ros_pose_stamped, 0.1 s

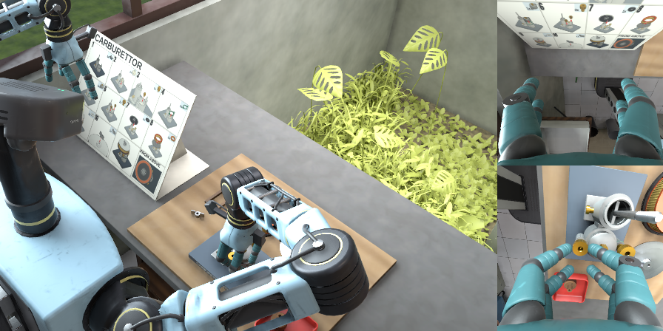R 384 -126 104, 0 0 -100, 99 12 0, 21, tips 19 -19 131, 19 18 131, -19 18 131, -19 -17 131. L 370 432 274, 0 0 -100, 0 -100 0, 112, tips 19 66 131, 19 -66 131, -19 -66 131, -19 66 131. Base. Camera -143 -593 1054, 55 48 -69, 69 -73 4
right_pose: {position: {x: 0.3844, y: -0.1255, z: 0.1036}, orientation: {x: 0.664, y: 0.747, z: 0.000, w: 0.002}}
right_gripper: {position: 0.0209}
right_thumb: {thumb_x: 0.0187, thumb_y: -0.0187, thumb_z: 0.1311}
right_index: {index_x: 0.0186, index_y: 0.0184, index_z: 0.1305}
right_middle: {middle_x: -0.0186, middle_y: 0.0177, middle_z: 0.1308}
right_ring: {ring_x: -0.0186, ring_y: -0.0172, ring_z: 0.1307}
left_pose: {position: {x: 0.3704, y: 0.4318, z: 0.2745}, orientation: {x: 1.000, y: 0.000, z: -0.001, w: 0.001}}
left_gripper: {position: 0.1117}
left_thumb: {thumb_x: 0.0186, thumb_y: 0.0661, thumb_z: 0.1310}
left_index: {index_x: 0.0186, index_y: -0.0661, index_z: 0.1310}
left_middle: {middle_x: -0.0186, middle_y: -0.0661, middle_z: 0.1310}
left_ring: {ring_x: -0.0186, ring_y: 0.0661, ring_z: 0.1310}
base: {forward: 0.0000, left: 0.0000, turn_left: 0.000}

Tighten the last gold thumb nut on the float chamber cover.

right_pose: {position: {x: 0.3924, y: -0.1224, z: 0.1031}, orientation: {x: 0.479, y: 0.878, z: 0.000, w: 0.001}}
right_gripper: {position: 0.0179}
right_thumb: {thumb_x: 0.0187, thumb_y: -0.0177, thumb_z: 0.1311}
right_index: {index_x: 0.0186, index_y: 0.0169, index_z: 0.1306}
right_middle: {middle_x: -0.0186, middle_y: 0.0161, middle_z: 0.1309}
right_ring: {ring_x: -0.0186, ring_y: -0.0155, ring_z: 0.1309}
left_pose: {position: {x: 0.3706, y: 0.4321, z: 0.2744}, orientation: {x: 1.000, y: 0.000, z: -0.001, w: 0.000}}
base: {forward: 0.0000, left: -0.0001, turn_left: 0.000}
